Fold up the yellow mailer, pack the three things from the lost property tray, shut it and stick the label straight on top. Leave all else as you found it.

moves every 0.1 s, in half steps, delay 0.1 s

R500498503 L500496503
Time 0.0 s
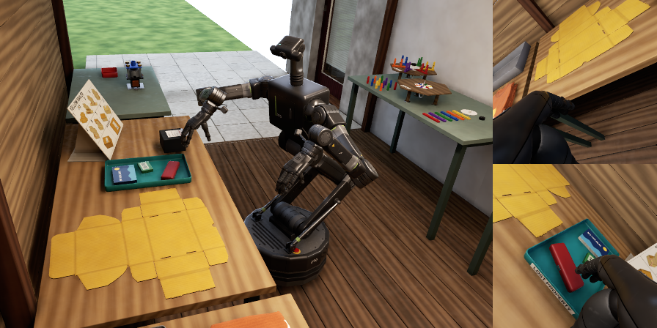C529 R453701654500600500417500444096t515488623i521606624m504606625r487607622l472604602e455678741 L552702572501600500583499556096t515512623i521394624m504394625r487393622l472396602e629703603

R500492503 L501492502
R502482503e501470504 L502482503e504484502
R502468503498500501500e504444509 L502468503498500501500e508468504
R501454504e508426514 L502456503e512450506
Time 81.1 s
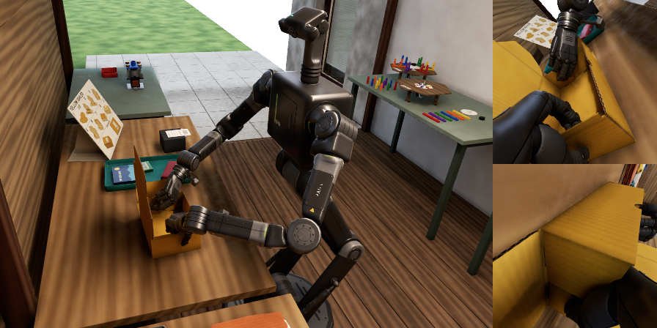C529 R422723557416547473538516409000t515538624i523553625m506550623r490543556l478542551e488681657 L456721509484598513550519416022t515474624i523438624m506436624r490456555l478458551e547679466

Rt502520492i499491496m500494497r500500501l501499501 L506524498507498492500t502477493i499507498m500507498l501500501
R487522502501500504500t504531485i497485494m499488494 L506510495510498490500t504465486i498513495m499513494
Rt505535482i496483492m499487492 L507502492511498492500t504464485i498514495l501500500
R488520504499500506500 L506500491511498494500t505463484i498515494m499514493
R491520504m499487492r499500499 L506500491509496498500t506463484i499515495m500514494
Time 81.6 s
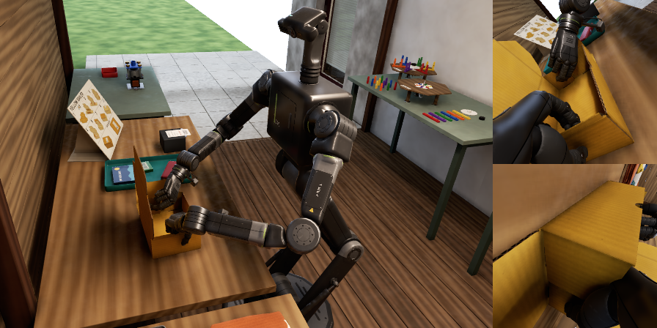C529 R421723557416547473538516409000t515539624i523552625m506549623r490543557l478541551e488682657 L457721509487598515551520416018t514472624i522440624m506438623r490456556l478458552e547678466

Ri494486493 L504502489508496501500t506463484m500515494
Rt504536481l500500499 L506502488507498500500r500501499
Li497515494
L503504490
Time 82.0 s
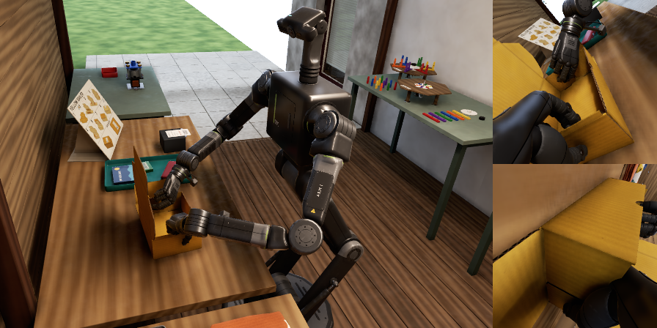C529 R421723557415546473537516409000t516537624i527550624m506548623r490543556l478541551e489682657 L457720508486597518551523417015t514470624i524441624m507439624r490456557l478458551e549679465

hold
hold
R495522504501500504500 Lt503481494i499508497m499508497r500501500
R495520504500500507500 Lt500501500i501500500m500501500r500500501
L502502489i500499500m500499500r500500501
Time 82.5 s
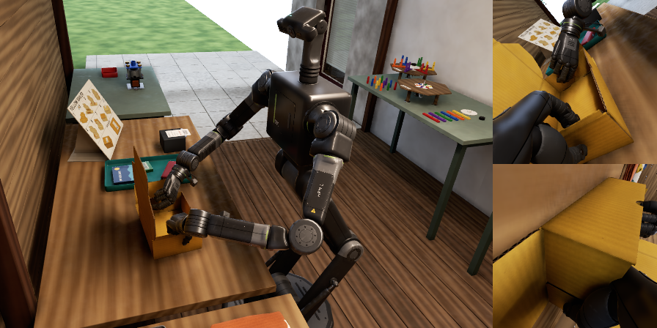C529 R421723557415546473537516409000t516537624i527550624m506549623r490543556l478541551e489682657 L458720508486597519551523417015t514470624i523441625m507439625r490456557l478458551e549679465

R495518504 L501504492500498497500t500502500i500499500m500499500r500500499
L501506502486506488500t500502500i499499499m500499499r500500499
L498510511472514479500t500503500i499500499m500500499
L498516514466518478500t500505500i500495499m500496499r500501502l500501503
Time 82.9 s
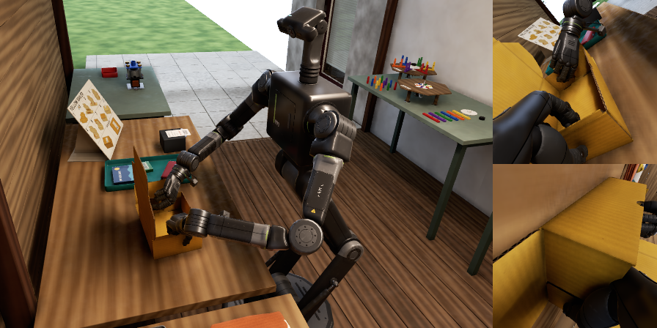C529 R421723557415546473537516409000t517537624i527550624m506549623r490543556l478541551e489682657 L458720508489598516551520416021t514472624i523436625m507435625r490455557l478458551e548678465

L497520512470516483500t501504500i501494500m499495500r500502504
L497522510474516485500t501502500i501494500m499494500r500504509l501502506
L498526511474516485500i501496501r500503508
L498526507468514484500t500498500i500497500r500503509l501501505
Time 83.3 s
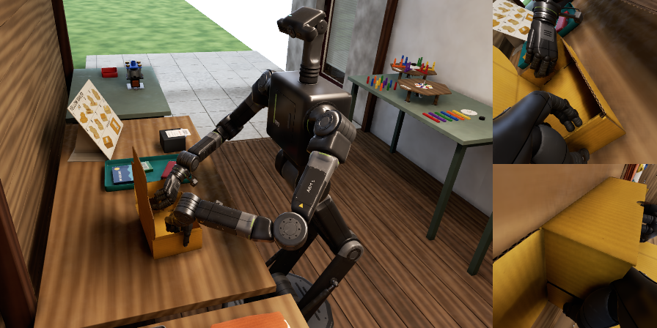C529 R421723557415545473537516409000t517537624i527550624m506549623r490543556l478541551e489682657 L458723510501600495542496409032t515477624i523430625m506430625r490457560l478460554e538674467

L499526506466514485500t501492499i500503500m500504500r500501502l500500502
R495520504499500506500 L500516503476510491500t501483496i499509498m500509498r500500498l500500499
L501508502489504496500t502475493i499515497m500513497r500500497
Lt502475492m500511496r500500497l501499497
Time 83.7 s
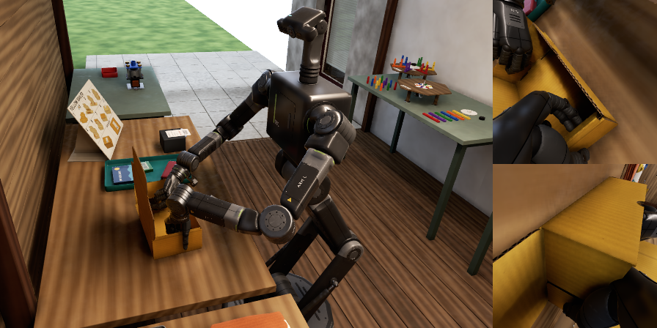C529 R421723557415545473537516409000t517537624i527550624m506548623r490543556l478541551e489682657 L458727510508596475532474409030t515475624i524429625m506431625r490460566l478461558e530672470

Lt502479494i499511497m500508497r500500497
Lt501485496i499505499m500504499l501499498
Lt501490498i499503499m500502499r500500497l500500498
Lt502481495i499508498m499505498r500500497l500500498
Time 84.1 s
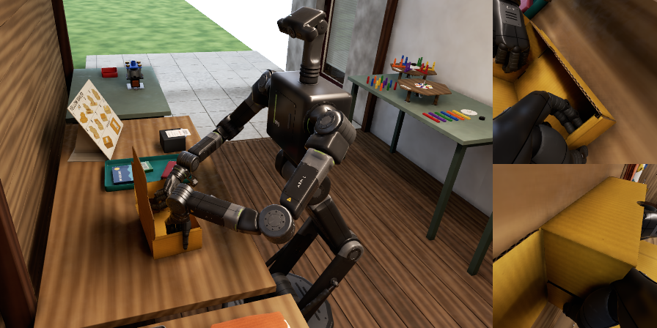C529 R421723557415545473537516408000t517537624i527550624m506548623r490543556l478541551e489682657 L458727510509596474532472409024t515472623i524432624m506434624r490460562l479460555e529672471

L498506504t503469488i498515495m499511495l500500498
L500506503t504467486i498516495m499513495r500499497l500499498
L498506501t504466486i498517495m500515495
L498504501m500514494r500499498
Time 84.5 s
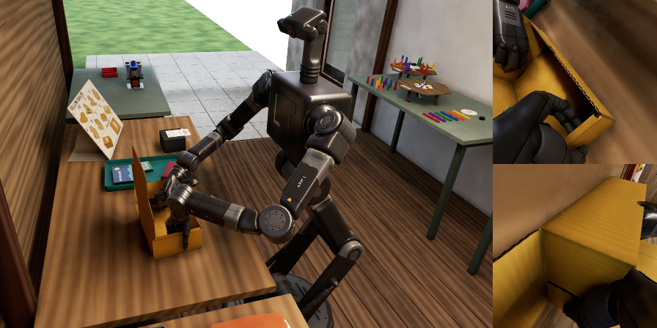C529 R421723557415545473537516408000t517537624i527550624m506548623r490543556l478541551e489682657 L459727509509596473532472409020t515470623i523434624m506435624r490460559l478459553e530672470

L498504501t504469487r500499498l500499499
L500502500
L500502497r500499499
hold
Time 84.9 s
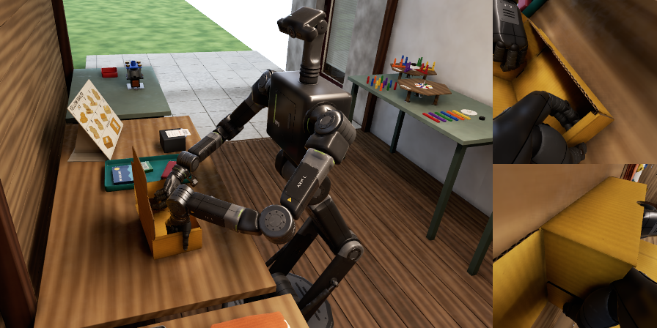C529 R421723557415545473537516408000t517537624i527550624m506548623r490543556l478541551e489682657 L459728509509596473532472410016t515467622i523436624m506436624r490458557l478458551e530672470

hold
hold
hold
L500500500507500502500t503472488i498515495m499513493r500500499
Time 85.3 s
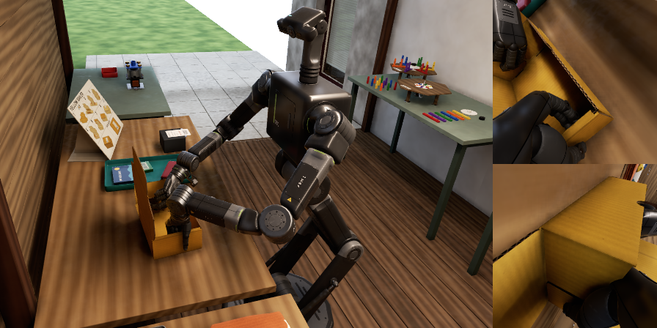C529 R421723557415545473537516408000t517537624i527550624m506549623r490543556l478541551e489682657 L459728508509596473532472409015t515466622i523435624m506436624r490457557l478458551e530672470

L499498498511500504500
L500498497514500505500
L500496497512498506500
L499496496513498508500
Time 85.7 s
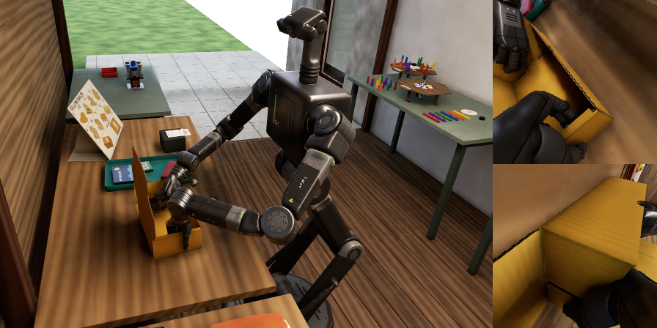C529 R421723557415545473537516408000t517537624i527550624m506549623r490543556l478541551e489682657 L459728509507597477531476408016t515467623i523436624m506437624r490456556l478458551e531673469

L498496494516498508500
L498496494
Lt503470487i499511496m500509496
Lt503469486m500506497r500501499
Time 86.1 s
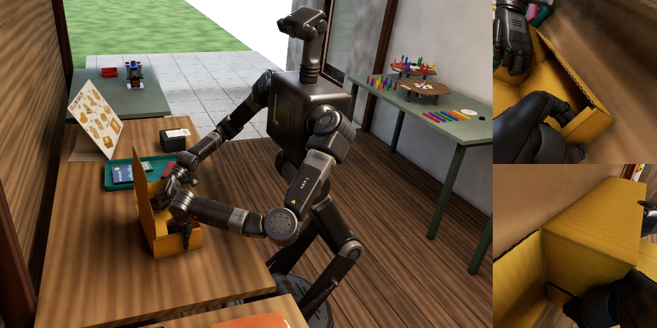C529 R421723557415545473537516408000t516537624i527550624m506549623r490543556l478541551e489682657 L459727509505598482531481407013t515468623i522440623m506441622r490455557l478458551e533673469

hold
Lt502469486
L500500493
L500500490
L502500489
L502500486m500506498
L504500485
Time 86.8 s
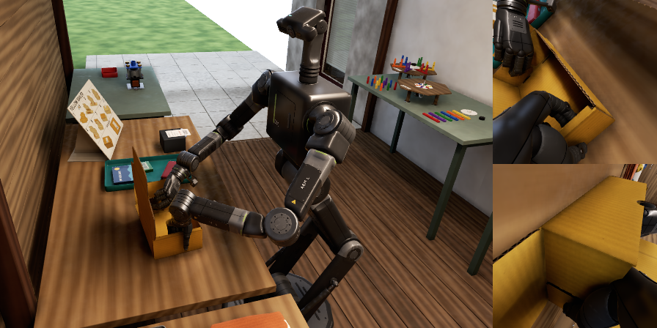C529 R421723557415545473537516408000t516537624i527550624m506549623r490543556l478541551e489682657 L459727509504598482531482407012t515468623i522440623m506441622r490455558l478458551e533673468

L504500485
L502500486t501470486r500501499
hold
hold
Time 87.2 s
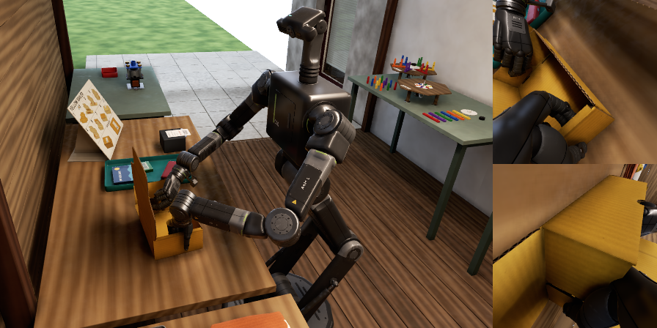C529 R421723557415545473537516408000t516537624i527550624m506549623r490543556l478541551e489682657 L460727508504598482531482407011t515467623i522440623m506441622r490454558l478458551e534673468

L500500487
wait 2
L498500491t499477491i500505498m499502499
L496500495t498485494i501501499m499499500
Lt497489496i501499500m500496501
L496498495507494502500t497492498i501499501m500495502
L498488494514486505500t497493498i500498501m500498501
L500476493522476506500t498488496i500501500m500502499
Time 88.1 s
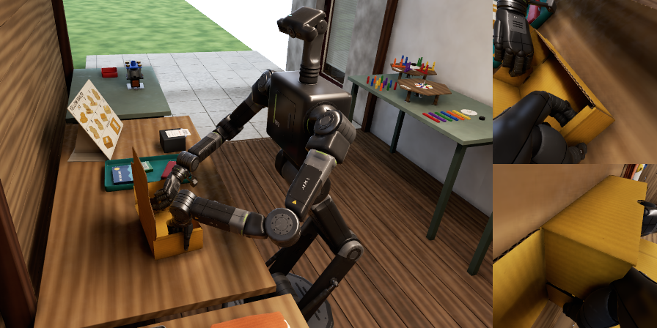C529 R421723557415545473537516408000t516537624i527550624m506549623r490543556l478541551e489682657 L460727508504598483532482407016t515469623i523438624m506438623r490454558l478458551e534673468

L500464487535470513500t502485495i499502499
L501460482544470522500r500502499
L502462479548470527500t504476493i499503499m500502499r500502499
L500468477543470527500t504467490i499504499m500504499
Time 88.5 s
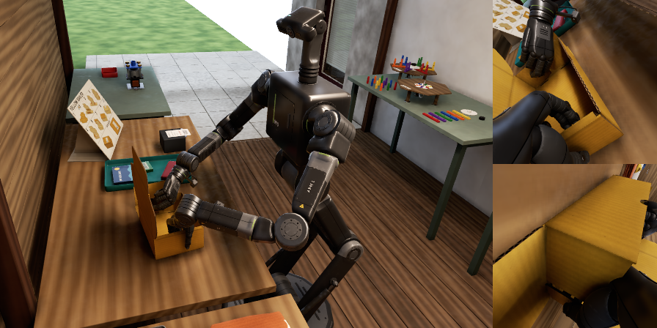C529 R421722556415545472538515409000t517538624i527550624m506550623r490543556l478541551e489682656 L460723509500600501545501411025t514480625i523439623m506440623r490454560l478457552e542676465

L500480483530478520500t504464488i499505499m500505498r500501499
R492520516 L499488486516486511500t504463488m500507497
Lt502477492i499509497m499512495r500501499
Lt502481494i500509497m499512495
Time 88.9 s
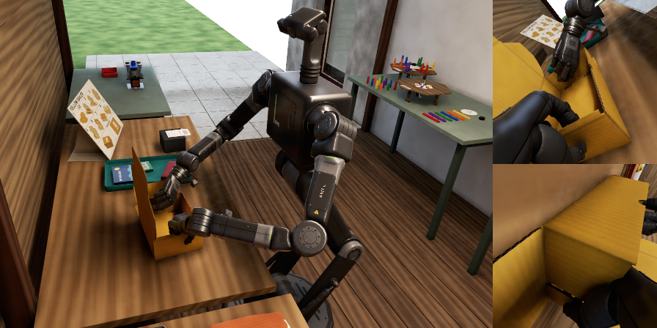C529 R421722556415545473537516408000t516537624i527550624m506549623r490543556l478541551e489682657 L460719507487597518554522419012t515467623i522440623m506438624r489453560l478458551e552678464

Lt502483495i500507498
Lt502487496i500502500m500505498
L498500501t503480493i499506498m500511495r500502499
L499502498t504470487i498512495m499516491
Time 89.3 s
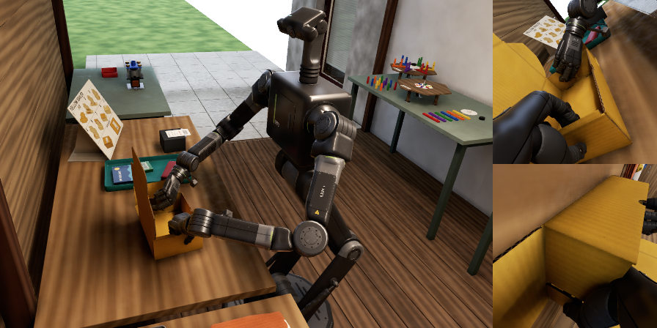C529 R420722556415545473537516408000t516537624i527550624m506549623r490543556l478541551e489682657 L459719507486597519555523420011t514467624i523442623m506439624r489454559l478458551e552678464

L499502496i498513494r500501499
L499502496t504468486i498514494m498519490
L499502496
L499504496r500501499
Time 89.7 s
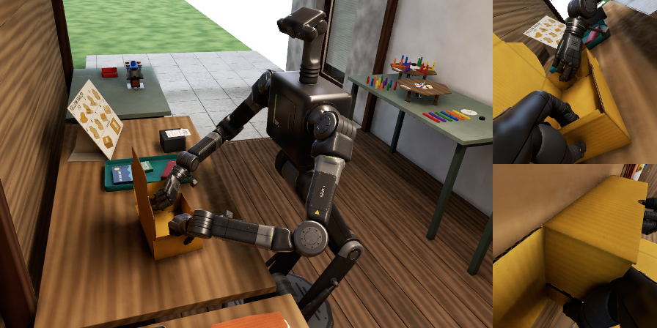C529 R420722556415545473537516408000t516537624i527550624m506550623r490543556l478541551e489682657 L459719506486597519555524420009t514466623i522443623m507440624r489455559l478458551e552678464

L500506497t504470487m495517491
L500508497499500498500t504472488i498512495m495516491r500501499
L499510498498500497500t503474490i498511496
L499512498496500495500t503476490i498510496m495515492
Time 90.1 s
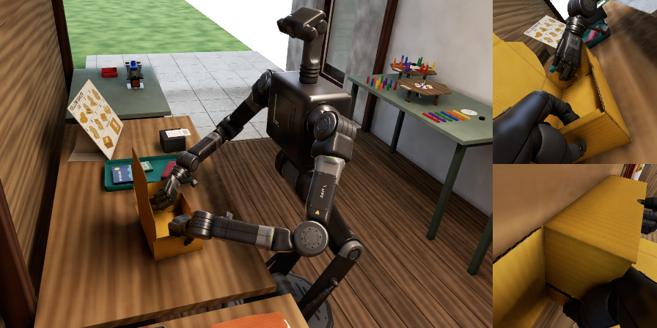C529 R421722556415545473537516408000t516538624i527550624m506550623r490543556l478541551e489682656 L459720506486597519555524420008t515465624i523443623m510441623r489455558l478458551e552679464

L499516498496498495500t503477491r500501499
L499518498496498495500t503479492i499509496m497514492
L499520498496498495500r500501499
hold
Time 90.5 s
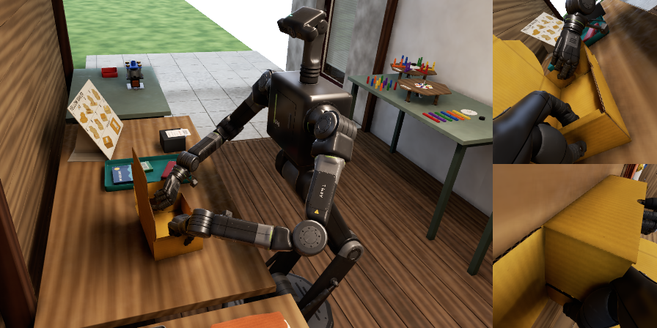C529 R421722556415545473537516408000t516538624i527550624m506550623r490543556l478541551e489682656 L459720506487598517556521420008t515465624i523443623m508441623r489456558l478458551e551678464

Lt503474489i499507497m498509496r500501499
L500520497
Lt503473488m498510496
L500520497499500496500
L500524500492500493500
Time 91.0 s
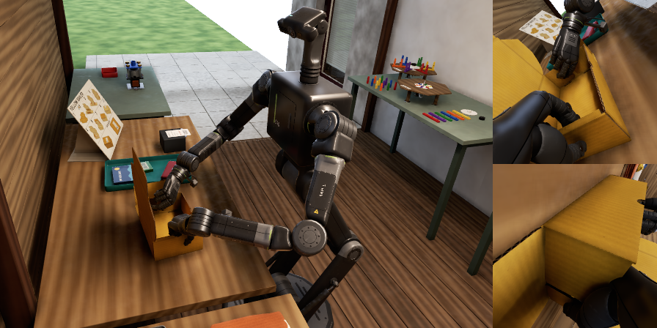C529 R421722556415545473537516408000t516538624i527550624m506550623r490543556l478541551e489682656 L459720506487598515555520419008t515465624i523443623m507441624r489455557l478458551e551678464

L497530502483498488500
L498532504476498485500
L496532505475498484500t503473488r500501499
L496534505477498482500
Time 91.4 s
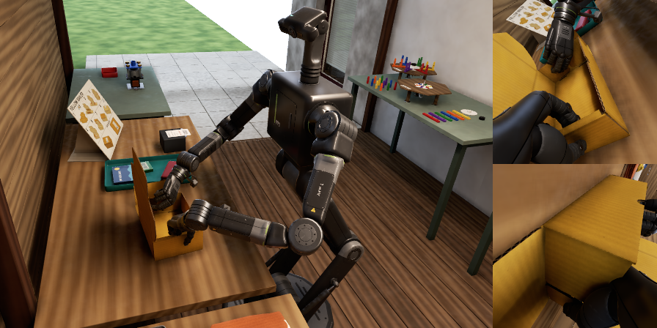C529 R421722556415545473537516408000t516538624i527550624m506550623r490543556l478541551e489682656 L459721506492600503556507418005t516464623i523445623m507443623r489456556l478458551e548677464

L498534507477498482500t502475489
L499532506484498485500
Lt502474489
Lt503473488i499505498
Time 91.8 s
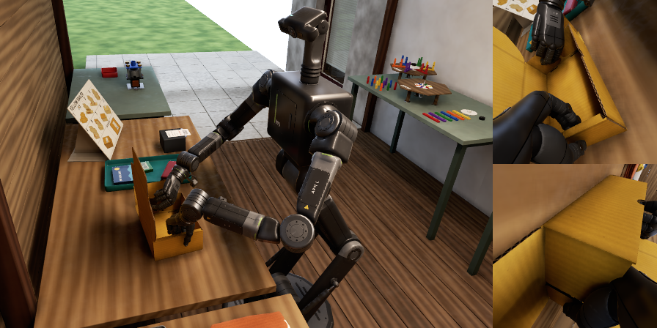C529 R421722556415545473537516408000t516538624i527550624m506550623r490543556l478541551e489682656 L459721506499599489557492418004t516464623i523446622m507444622r489456555l478458551e543675464

hold
hold
L500530503491500492500t503474489
L498532504480500487500
L499534506475500484500
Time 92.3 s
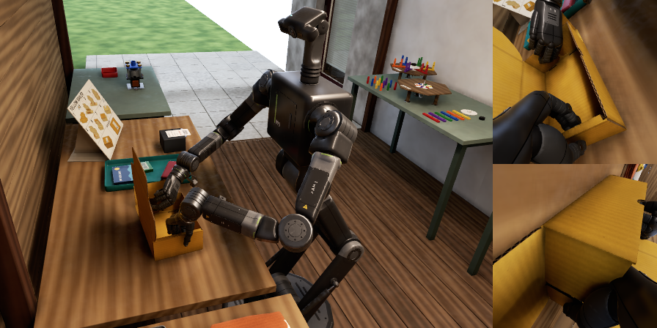C529 R421722556415545473537516408000t516538624i527550624m506550623r490543556l478541551e489682656 L459722506501599486557488418004t515464623i523446622m507444622r489456555l478458551e542675465

L498532504477498482500
L500528503486498488500
Lt504474489i499503500m499506498
L502522499498500497500
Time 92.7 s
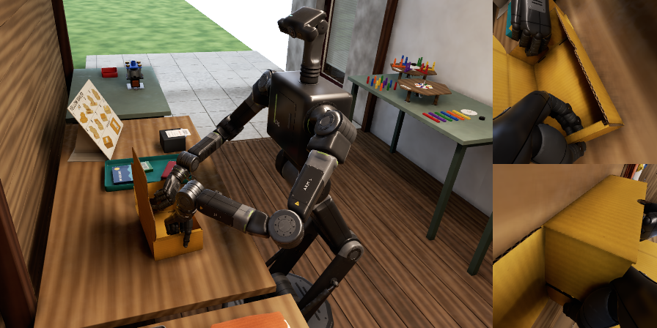C529 R421722556415545473537516408000t516538624i527550624m506550623r490543556l478541551e489682656 L459723506507596473556474421004t514465624i523447621m507444622r489456555l478458551e536674467

hold
L502522499t504476490
L502516499t502487496i500502499m500503499
L502506499t501500500i500500499m500501500
L502502499t500501500i500499500m500499500
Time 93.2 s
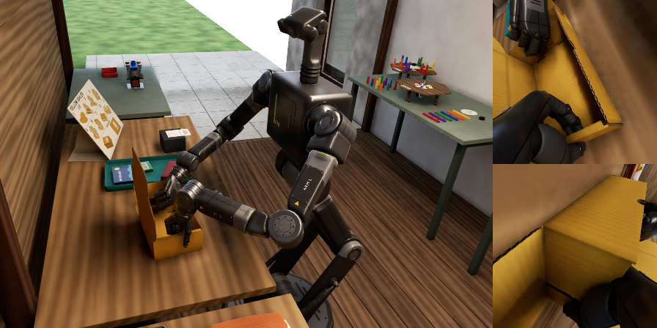C529 R421722556415545473537516408000t516538624i527550624m506550623r490543556l478541551e489682656 L459723506507596472555473421005t514465624i522446622m506443622r489456555l478458551e535674467

L502502499
L502494499509500498500
L500482497527504499500i500501500
L501474494542504509500t500498500m500501500
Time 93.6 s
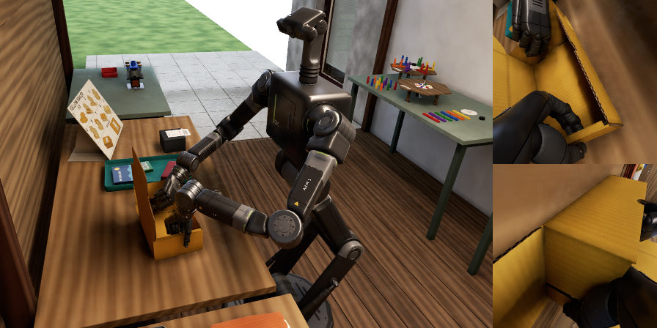C529 R421722556415545473537516408000t516537624i527550624m506550623r490543556l478541551e489683656 L459722507508597476555476420009t514467624i522444623m506442622r489456556l478458551e536673467

L503476490546498521500t501499500i501494502m500496502r501503510l501503509
L506484488546494528500t502494499i501496502m500498502r501503509l501503508
L507490490545496529500t502491498i500499500m499501500r500502505l501502504
L506498491540498527500r500500497l501499498
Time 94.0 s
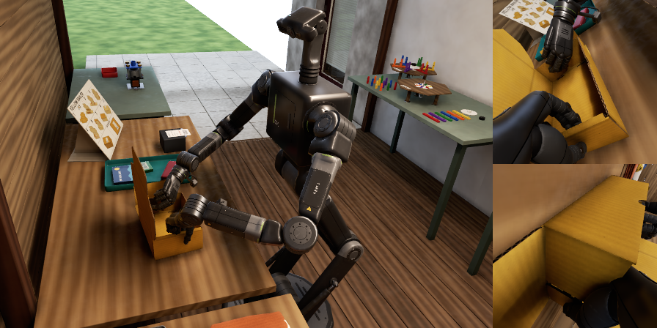C529 R420722556415545473537515408000t516537624i527550624m506550623r490543556l478541551e489682657 L459718506495600507556508418013t515466624i524439625m507437625r490459564l478461558e545676464

L502504493534498525500t501495499i499504499r500500497
L501506494524498519500t500498500i500502500r500500497l501499498
Lr500499498l500500498
Lt500499500i500501500m500503499
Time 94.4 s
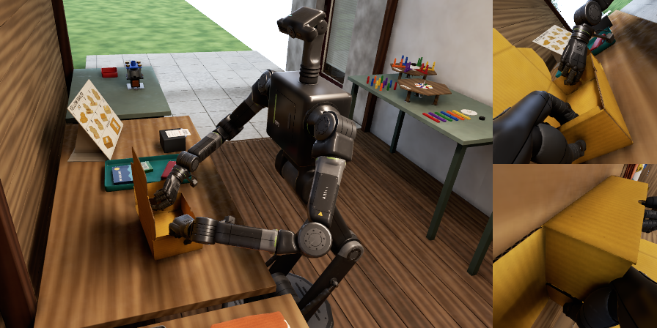C529 R421722556415545473537516408000t516537624i527550624m506549623r490543556l478541551e489682657 L460719506480594527554534423011t515464624i523440625m506437625r490459560l479460555e555680465

L498500501500500500500t500500499r500499500
Li500500499m500502499r500500501l500500501
Lt500501500r500500502l500500502
Lt500498500i500502500m500504499r500501503
L498502501t501487496i499507498m500510496r500501502
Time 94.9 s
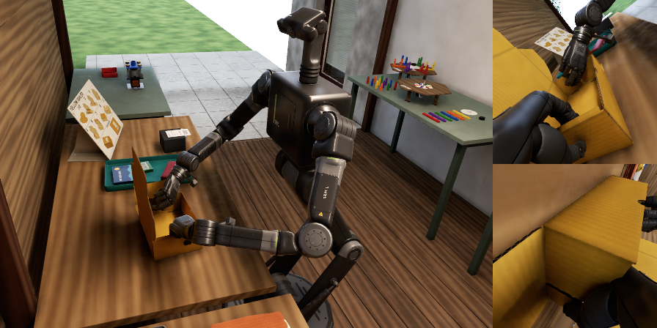C529 R421722556415545473537516408000t516537624i527550624m506549623r490543556l478541551e489682657 L460719506480594528554534423012t515465623i524439625m506437625r490459560l478460555e555681465

L498504501t503475490i498514495m500515493r500500499l501500499
L498506501t504468485i497517493m499518491r500500497l501499498
L498508501t504471486i497514494
L498510501t503474488m498515492r500500497l500499498
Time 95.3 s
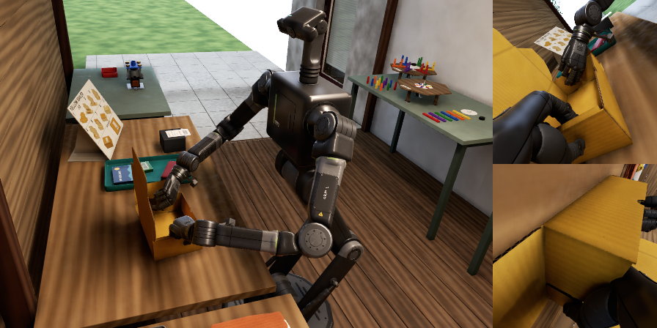C529 R421722556415545473537516408000t516537624i527550624m506550623r490543556l478541551e489682656 L460720505480594527554534423006t515462623i524442624m507439625r490459561l479460555e555681465

L497514502t504476489i498512495l500500498
L497520502t504478491m500514493r499499498l500500498
L497526502499500498500t504480492i499511496r499499498l500499498
L496526505492500496500t503482493m500513494
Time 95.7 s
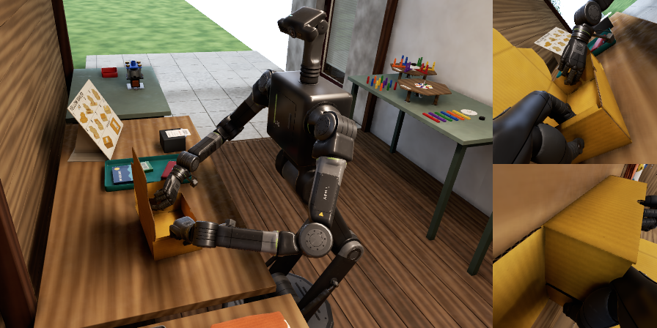C529 R421722556415545474537516408000t516538624i527550624m506550623r490543556l478541551e489682656 L460720505480594528553535423004t514460622i523443624m505440624r490459558l479459552e555681466

L498526507484500489500t503481492i499509497m499511496r500499499
L496526508480500487500i499509497m499510496r500499499
L496528508480500487500
L496530508486500491500m500511495
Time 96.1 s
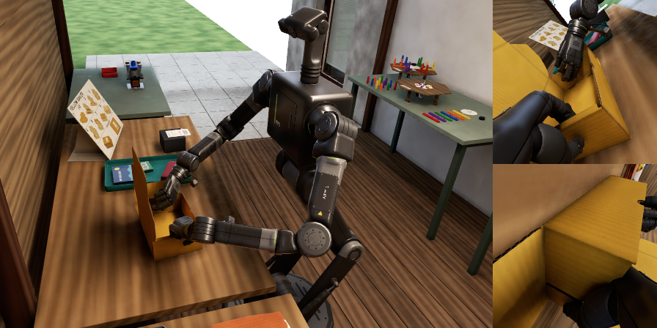C529 R421722556415545474537516408000t516537624i527550624m506549623r490543556l478541551e489682656 L460720505482596521554527421003t515459622i523442624m506439625r490458555l478458551e554680465

L498532507491502492500
hold
hold
hold
